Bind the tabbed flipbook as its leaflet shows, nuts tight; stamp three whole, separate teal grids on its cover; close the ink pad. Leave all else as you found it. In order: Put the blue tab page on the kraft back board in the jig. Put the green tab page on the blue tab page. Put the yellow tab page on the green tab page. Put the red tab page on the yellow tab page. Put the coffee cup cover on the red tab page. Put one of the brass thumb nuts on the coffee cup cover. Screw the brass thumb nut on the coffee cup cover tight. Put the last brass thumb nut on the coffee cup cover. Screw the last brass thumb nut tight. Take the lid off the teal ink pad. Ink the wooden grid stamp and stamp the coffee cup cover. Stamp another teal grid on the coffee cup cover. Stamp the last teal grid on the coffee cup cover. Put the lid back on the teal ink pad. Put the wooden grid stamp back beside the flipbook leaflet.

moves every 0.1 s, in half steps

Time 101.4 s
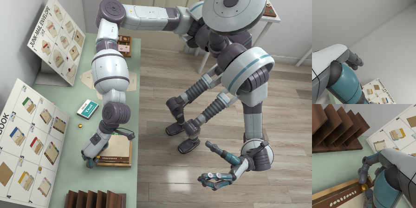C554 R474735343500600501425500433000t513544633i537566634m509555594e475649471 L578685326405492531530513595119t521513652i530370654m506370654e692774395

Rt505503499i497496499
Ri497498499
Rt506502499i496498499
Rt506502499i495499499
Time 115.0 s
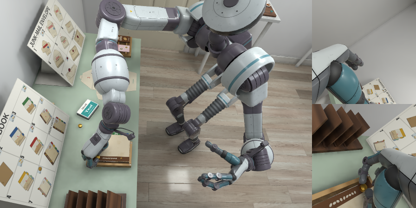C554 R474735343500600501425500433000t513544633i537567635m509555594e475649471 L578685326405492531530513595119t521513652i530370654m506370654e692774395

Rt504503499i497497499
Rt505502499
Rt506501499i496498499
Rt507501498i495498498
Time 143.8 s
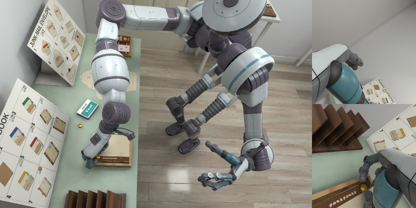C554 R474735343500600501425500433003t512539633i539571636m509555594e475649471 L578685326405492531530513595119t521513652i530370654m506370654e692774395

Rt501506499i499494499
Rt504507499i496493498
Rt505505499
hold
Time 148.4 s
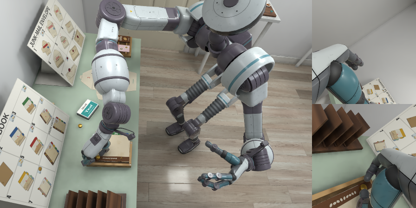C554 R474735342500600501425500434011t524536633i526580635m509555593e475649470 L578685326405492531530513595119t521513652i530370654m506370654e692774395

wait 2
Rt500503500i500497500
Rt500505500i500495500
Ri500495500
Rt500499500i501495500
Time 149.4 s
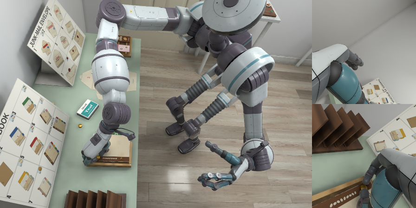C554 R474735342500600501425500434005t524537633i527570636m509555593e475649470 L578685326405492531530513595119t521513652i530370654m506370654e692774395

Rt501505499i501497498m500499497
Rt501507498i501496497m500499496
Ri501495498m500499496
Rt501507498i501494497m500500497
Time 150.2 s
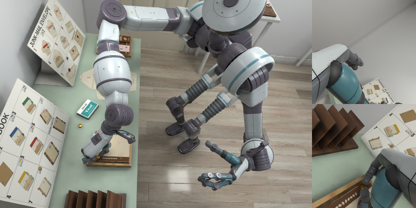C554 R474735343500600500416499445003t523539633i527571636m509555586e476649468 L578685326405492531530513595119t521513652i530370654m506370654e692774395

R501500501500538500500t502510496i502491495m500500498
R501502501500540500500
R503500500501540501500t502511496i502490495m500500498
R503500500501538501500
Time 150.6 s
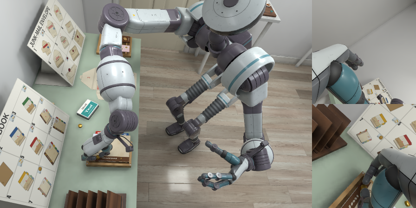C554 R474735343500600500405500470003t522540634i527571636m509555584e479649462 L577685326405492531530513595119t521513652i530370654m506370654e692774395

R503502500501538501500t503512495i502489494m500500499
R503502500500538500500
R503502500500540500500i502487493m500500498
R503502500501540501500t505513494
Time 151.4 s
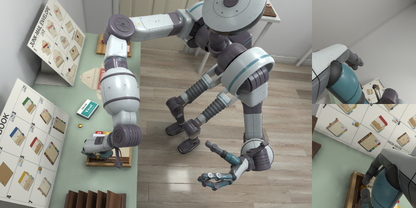C554 R474735343500600499403500523003t522540634i527571636m509556581e486651449 L577685326405492531530513595119t521513652i530370654m506370654e692774395

R506502500500540500500
R504502499503538500500t505516492m500500498
R503502500503532500500
R503502500501520501500e510518482
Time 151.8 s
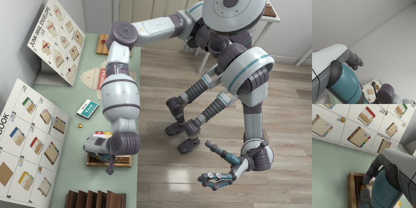C554 R475735343500600500411500546003t522540634i527571636m509556579e490654442 L578685326405492531530513595119t521513652i530370654m506370654e692774395

hold
hold
R500500500
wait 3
Rt506516493
Rt503508497i501493496
Rt499500500i499500500
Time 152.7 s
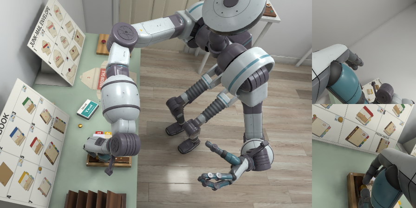C554 R475735343499600500412499547003t522540634i527571636m509556579e490656442 L578685326405492531530513595119t521513652i530370654m506370654e692775395

Rt500499500i500501500
hold
Rt500498500i500502500
Rt500497500i500502500
Rt501495500i499508500m500499505
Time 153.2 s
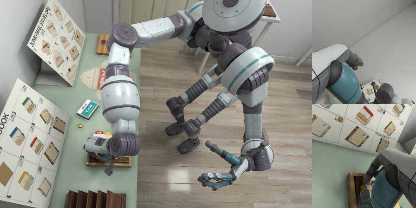C554 R475735343499600500412499547006t522538634i527573636m509556579e490656442 L578685326405492531530513595119t521513652i530370654m506370654e692775395

Rt502495500i499509499m500498509
Rt502498500i499506499m500498509
Rt501500500m500500508
Rt501502500
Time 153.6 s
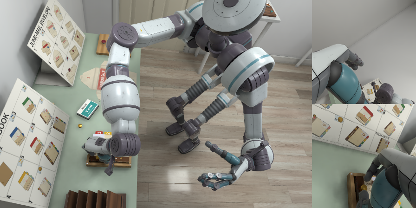C554 R475735343499600500412499547012t524534634i526581635m509553589e490656442 L578685326405492531530513595119t521513652i530370654m506370654e692775395

Rm499501503
hold
Rm500500501
Rm500500501
R500500500500494500500
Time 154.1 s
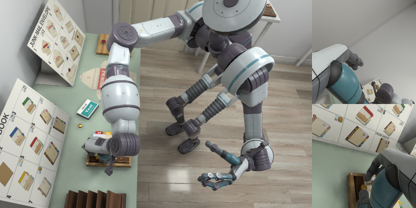C554 R475735343499600500412499547011t524536634i526581635m508554592e490656442 L578685326405492531530513595119t521513652i530370654m506370654e692775395

R500502500500470500500
R499504501500446500500
R499502501499434499500
R497500500500430497500
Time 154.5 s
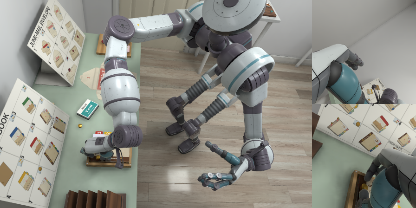C554 R475736343500600501401499513011t524536634i526581635m508554593e486653449 L578685326405492531530513595119t521513652i530370654m506370654e692775395

R496498498499430499500
R496500498499430499500
R497500500499430499500
R497500500499430499500
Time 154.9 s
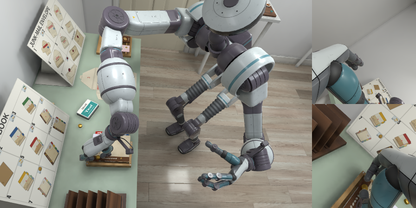C554 R475735343500600501407500464011t524536634i526581635m508554593e479651460 L578685326405492531530513595119t521513652i530370654m506370654e692775395

R497500500499430499500
R497500500499436499500
R499500501499460499500
hold
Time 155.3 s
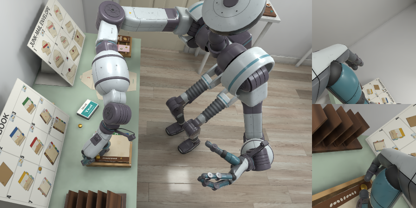C554 R474735343499600501425500434011t524536634i526581635m508554593e474652470 L577685326405492531530513595119t521513652i530370654m506370654e692775395

hold
R499502499499500499500
Rt500503500i501496500
Rt500504500i501495500
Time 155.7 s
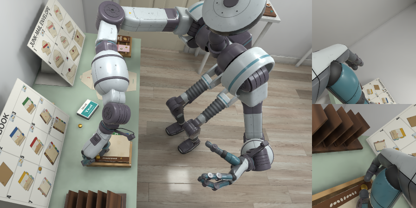C554 R474736343500600501425500434009t524537634i526579635m508554593e474652471 L578685326405492531530513595119t521513652i530370654m506370654e692775395

Ri501495500
Rt500498500i500495500
Ri500495500
R500500500i500495500
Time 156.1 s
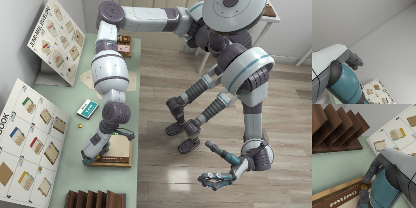C554 R474735343500600501425500434007t524536634i527572636m508554593e474652471 L578685326405492531530513595119t521513652i530370654m506370654e692775395

Ri501495500
Rt500502499i500499499
Rt500505498i500497498m500500499
Ri500498498m500500497
Rt500504499i500497499
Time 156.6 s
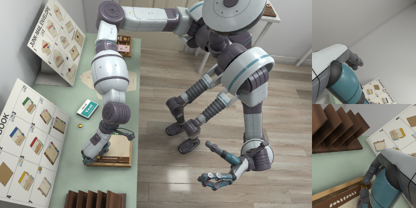C554 R474735343500600501425500434004t524539633i527571635m508554591e474652471 L578685326405492531530513595119t521513652i530370654m506370654e692775395

Rt501505499i501496498m500500497
R500500500500508500500i501495498m500500497
R501502501500524500500t500506498i501494497m500500497
R501502501500534500500i501493497m500500497e514490471
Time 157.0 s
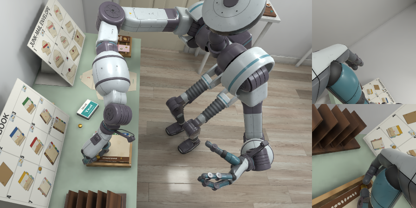C554 R474735343500600500419500442003t523539633i527571635m508554587e474652470 L577685326405492531530513595119t521513652i530370654m506370654e692775395

R501502501500538500500t501507498
R501502501501538501500t503508497i502492496
R501502501501540501500m500500499
R503502500501540501500t504509497i501491496
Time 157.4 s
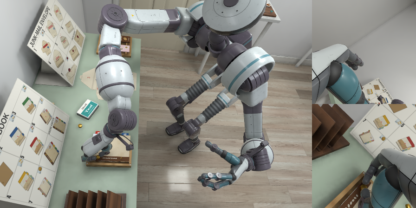C554 R474735343500600500406500465003t522539633i528571636m508554585e477651464 L577685326405492531530513595119t521513652i530370654m506370654e692774396

R503502500501540501500
R503502500501538501500t504510496i501490495m500500498
R503502500501538501500
R503502500500540500500t505511495
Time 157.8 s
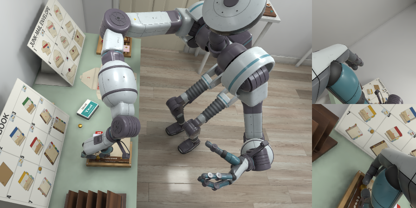C554 R474735343500600500400500491003t521539633i527570636m508554583e481651457 L577685326405492531530513595119t521513652i530370654m506370654e692774396

R503502500500540500500t505512495i502489494m500501499
R503502500501540501500
R504502499501538501500t505513494m500500498
R504502499503530500500
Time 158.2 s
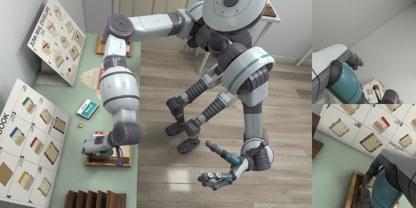C554 R475735344500600500401500515003t521540633i527570635m508555582e484653450 L578685326405492531530513595119t521513652i530370654m506370654e692774396

Rt506514493i503488493m500500498
R501502499
Rt506515493i502487493
hold
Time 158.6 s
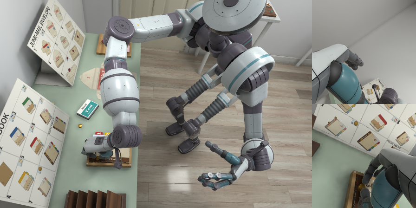C554 R475735343500600501402500521003t522540633i528570635m509555580e486653448 L578685326405492531530513595119t521513652i530370654m506370654e692774396

Rt504511495i501490495m500500499
Rt502503499i502496499m500500499
Rt501500500i501500500m500500501
Rt500499500i501501500m500500501
Rt500498500i501502500
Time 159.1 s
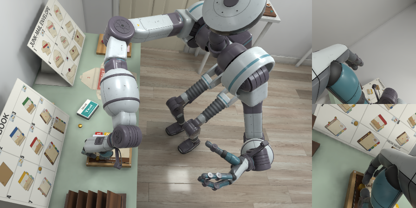C554 R475735344500600501402500521003t523539633i529570635m509555581e486653448 L578685326405492531530513595119t521513652i530370654m506370654e692774396

hold
Rt500496500i500504500
Rt500494500i499511500m500499504
Rt501496500i497509500m500500507
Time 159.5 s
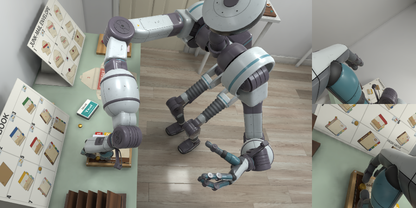C554 R475735343500600501402500521010t523535633i529576635m509555582e486654448 L578685326405492531530513595119t521513652i530370654m506370654e692774396

Rt501500500i497505500m500500508
Rt501502500m500500507
Rm500500505
hold
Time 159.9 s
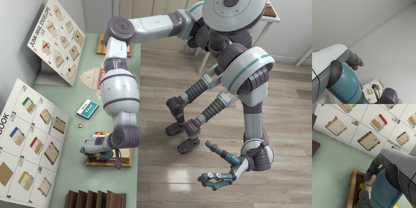C554 R475735343500600501402500521012t524535633i526581635m509554591e486654448 L578685326405492531530513595119t521513652i530370654m506370654e692774396

hold
R499500496500484500500m500500501
R497500491500468500500
R496498493500458500500
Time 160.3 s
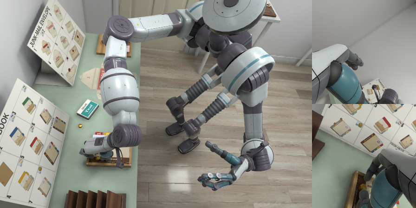C554 R475736342500600501401500511012t524535633i526581635m508555593e485653450 L578685326405492531530513595119t521513652i530370654m506370654e692774396

R497498497497460500500
R499498501497474500500
R499500501
R500500500500498500500
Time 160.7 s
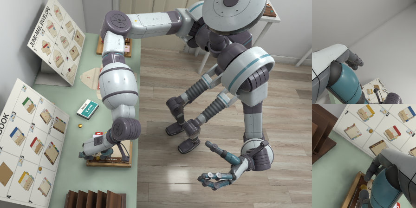C554 R474735342500600500400500492012t524535633i526581635m508555593e482652455 L577685326405492531530513595119t521513652i530370654m506370654e692774396

hold
hold
Rt500503500i500497500
Rt500504500i500495500
Rt500504500i500495500
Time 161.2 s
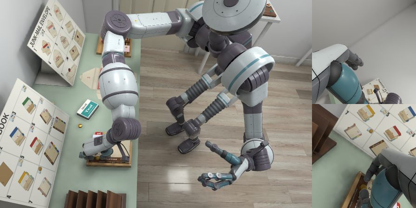C554 R474735342500600501400500492009t524538633i526578635m508555593e482652455 L578685326405492531530513595119t521513652i530370654m506370654e692774396

Ri500495500
Rt500497500i500495500
Ri500495500
Ri500495500
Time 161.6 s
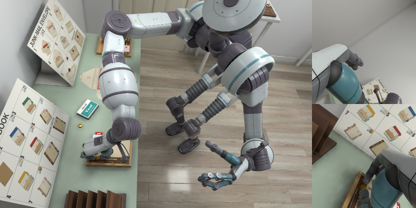C554 R475735342500600501400500492006t524538634i527573636m509555593e482652455 L578685326405492531530513595119t521513652i530370654m506370654e692774396

Ri500495500
Rt500501500i500499500
Rt501505498i501497498m500500499
Rm500500497
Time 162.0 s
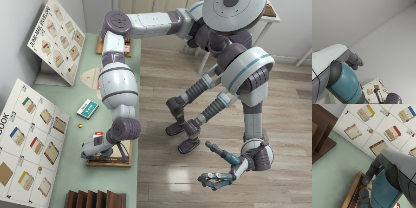C554 R474735342500600501400500492004t524538633i527570636m509555592e482652455 L577685326405492531530513595119t521513652i530370654m506370654e692774396

Rt501505499i501496498
Ri500495498m500500497
Rt500505499m500500497
R500502500500508500500t500505498i501494497
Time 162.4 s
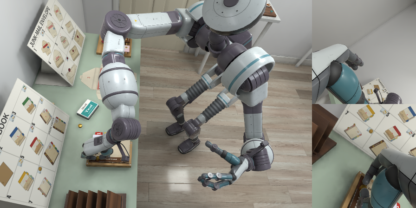C554 R474735342500600501400500492004t524539633i527570636m509555588e482652455 L578685326405492531530513595119t521513652i530370654m506370654e692774396

R500502500500522500500t501506498m500500498
R501502499500534500500t501507497i502492496m500500498
R503502500500538500500
R503502500500538500500t502508497i501491496m500500498
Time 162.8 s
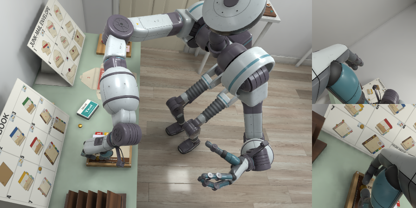C554 R474735342500600500401500515003t522539633i528570636m509555586e484653450 L577685326405492531530513595119t521513652i530370654m506370654e692774396

R503502500501538501500
R503502500501540501500t503510496i501490495m500500498
R503502500501540501500
R503502500501532499500t504511496i502489494e515524475
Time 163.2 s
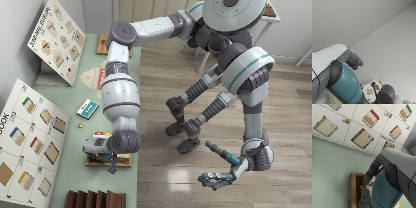C554 R475735343500600500408500540003t521539633i527570636m509555584e488656444 L578685326405492531530513595119t521513652i530370654m506370654e692774396

R501502499
Rt506512495i503488493m500500499
hold
hold
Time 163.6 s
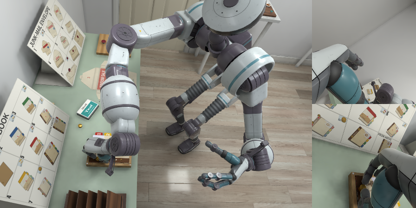C554 R475735342500600501410500544003t522539634i529570636m509555583e489658442 L578685326405492531530513595119t521513652i530370654m506370654e692775395

Rt505514494i501487493m500500498
Rt503511495i500489494
Rt501504498i500496498m500501500
Rt500499500i501500500m500500501
Ri501501500
Rt500499500i500502500
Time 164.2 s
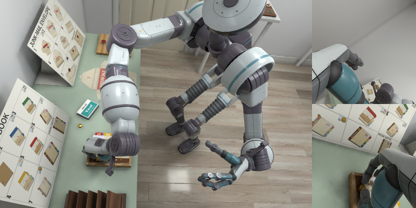C554 R475735342500600501410500544004t522538634i530570636m509555582e489658442 L578685326405492531530513595119t521513652i530370654m506370654e692775395

Rt500498500
Rt500496500i500504500
Rt501494500i499508500m500500503
Ri498509500m500499507
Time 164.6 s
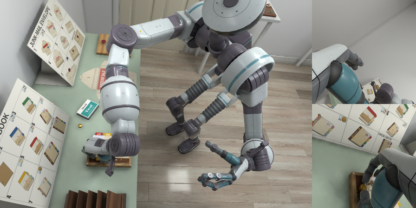C554 R475735342500600501410500544010t522534633i529575636m509555583e489658442 L578685326405492531530513595119t521513652i530370654m506370654e692775395

Rt501499500i497506500m500500507
Rt501502500i498503499m500500506
Rt501503500
Rm500500502
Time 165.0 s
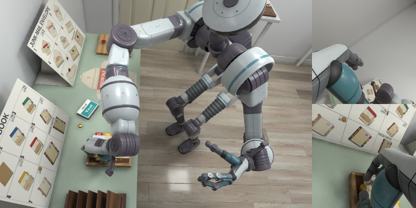C554 R475735342500600501410500544013t524535633i526581635m509554592e489658442 L578685326405492531530513595119t521513652i530370654m506370654e692775395

Rm500500501
Rm500500501
hold
R500494500t500499500i499501500
R500484500
R498470504
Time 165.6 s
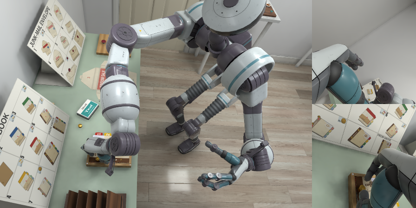C554 R475733342500600501410500544013t524535633i526582635m509554593e489657442 L577685326405492531530513595119t521513652i530370654m506370654e692775395

R494456511500496500500
R481458532500488500500
R463476562499476501500
R448498590500464500500
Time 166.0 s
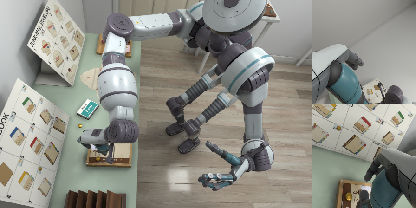C554 R470727351499600500406499533014t524534634i526582635m509554593e484652451 L578685325405492531530513595119t521513652i530370654m506370654e692775395

R436508607500458500500
R434514611500456500500
R436516610499456499500
R440516603499458499500
